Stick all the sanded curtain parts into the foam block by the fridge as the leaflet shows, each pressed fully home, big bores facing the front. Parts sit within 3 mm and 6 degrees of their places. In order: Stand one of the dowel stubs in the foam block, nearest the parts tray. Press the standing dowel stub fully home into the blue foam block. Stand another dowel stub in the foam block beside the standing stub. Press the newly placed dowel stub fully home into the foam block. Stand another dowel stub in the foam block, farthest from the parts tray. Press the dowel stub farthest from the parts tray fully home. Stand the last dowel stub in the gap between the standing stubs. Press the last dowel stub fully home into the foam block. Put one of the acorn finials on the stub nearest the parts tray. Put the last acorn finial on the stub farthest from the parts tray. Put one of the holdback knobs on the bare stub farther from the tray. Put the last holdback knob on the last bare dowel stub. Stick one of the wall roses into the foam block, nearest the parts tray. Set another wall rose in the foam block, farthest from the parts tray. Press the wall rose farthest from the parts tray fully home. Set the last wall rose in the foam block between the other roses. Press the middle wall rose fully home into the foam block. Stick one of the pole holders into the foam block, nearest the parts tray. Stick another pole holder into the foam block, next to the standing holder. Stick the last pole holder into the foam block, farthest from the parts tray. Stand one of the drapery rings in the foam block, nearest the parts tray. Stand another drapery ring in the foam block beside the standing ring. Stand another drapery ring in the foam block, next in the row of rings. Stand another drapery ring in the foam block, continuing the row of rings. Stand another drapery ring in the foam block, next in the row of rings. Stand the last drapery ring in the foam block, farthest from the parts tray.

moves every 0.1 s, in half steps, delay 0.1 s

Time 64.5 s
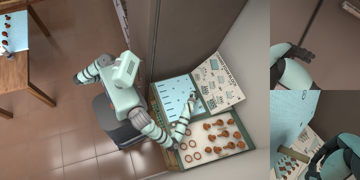C566 R619821383584547528473492596000t515533591i516543592m506537562e554803285 L446883459503594533408516465081t513510603i518411604m503410605e384792405

R502522501t501507495i502492495m500500498
R502522501t502512491i503487491m500500497
Rt503514490i503485490
Rt503514491i503486491m500500497
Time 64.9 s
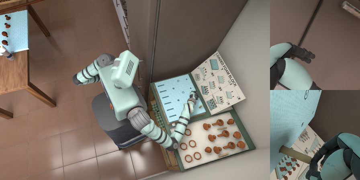C566 R619821383584546528473491596000t514535590i516543591m506537560e555803286 L445883459504594533408516465081t513510603i518411604m503410605e384792405

hold
R501518498t503513491
R499508498t502508494i502492494
R498498499t501497500i500504499m500499503
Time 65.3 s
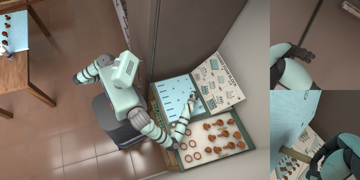C566 R619821383584547528473492596000t514535590i516543591m506537557e555803286 L446883459504594533408516465081t513510603i518411604m503410605e384792405

R498492499t500490501i498512501
R498488501t500489502i498512501m500499503
R498488501t500492501
Rt500496500m499501502
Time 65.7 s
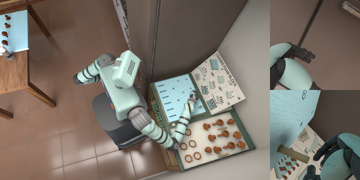C566 R619820383583548528473492596006t515526591i515553591m506536561e555803285 L446883459503594533408516465081t513510603i518411604m503410605e384792405

R498494501
R500496500
hold
hold
R498486501
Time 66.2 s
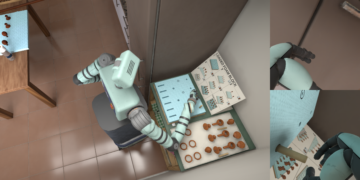C566 R619820383584547528473492596010t515524591i514555591m505537562e555802285 L446883459503594533408516465081t513510603i518411604m503410605e384792405

R498476501
R500482500
hold
hold
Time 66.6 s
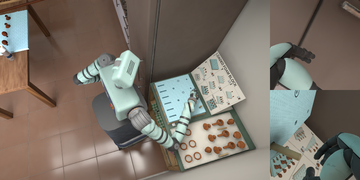C566 R618817383584547528473492596010t515524591i514555591m505537562e556801285 L446883459503594533408516465081t513510603i518411604m503410605e384792405

hold
R502484485499506504500t499494501i499506500
R505472465498514509500t499489500i499511500
R510472444497526513500t498485502i498515503
